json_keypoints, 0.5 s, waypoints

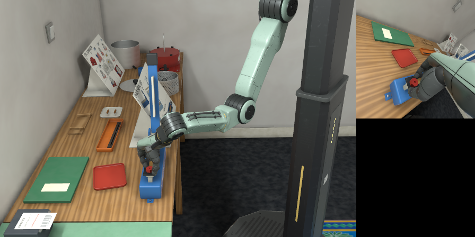R 326 523 116, 4 -2 -100, 97 -24 4, 19, tips 19 29 148, 20 84 150, 8 51 87, -14 49 79. Base. Camera -492 1414 941, 54 -71 -46, -81 -59 -4
{"arm": {"points": [321.6, 525.6, 235.8, 307.4, 528.2, 115.1, 345.5, 518.7, 116.8], "thumb": [19.3, 28.8, 148.4], "index": [19.8, 83.6, 149.9], "middle": [8.4, 50.8, 87.3], "ring": [-13.7, 48.8, 78.7]}, "base": [0.0, 0.0, 0.000]}

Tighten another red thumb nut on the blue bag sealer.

{"arm": {"points": [322.9, 520.8, 236.0, 309.9, 513.8, 115.3, 344.3, 532.5, 116.9], "thumb": [19.4, 28.9, 148.4], "index": [19.6, 83.2, 149.9], "middle": [7.4, 52.1, 89.9], "ring": [-13.7, 48.7, 80.0]}, "base": [-0.1, 0.0, 0.000]}
